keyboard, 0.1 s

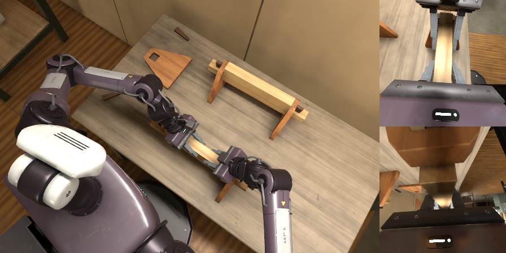R 74 1050 252, -57 71 41, -58 0 -82, 36. L 28 1049 285, 56 72 -40, -58 0 -81, 36. Base. Camera 2017, 0 94 33, 100 0 0

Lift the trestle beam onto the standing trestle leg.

R> x36 L> z30
